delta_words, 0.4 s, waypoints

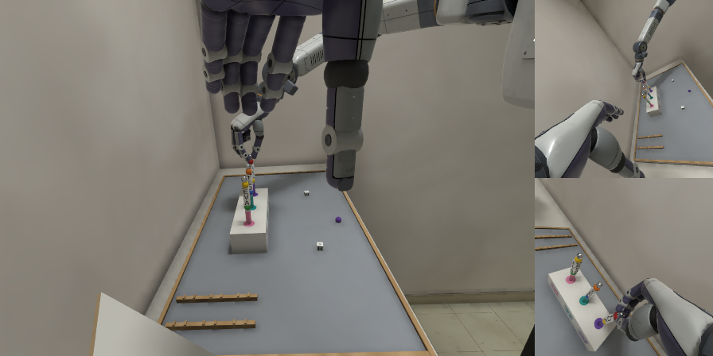R -61 222 687, 1 100 0, -93 1 -36, 3, tips 13 37 124, 24 57 125, 6 54 125, -10 40 60, -21 39 54. L 16 44 198, -11 97 23, 39 26 -88, 96, tips 15 12 123, 21 -106 124, 4 -106 125, -13 -107 122, -28 -104 102. Base. Camera 408, -3 39 92, 100 7 0

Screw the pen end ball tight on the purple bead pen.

R left 1 near 1 cw 22 close 3t504515495i498492497m500494497r500501497l500501498 L right 0 B500500500
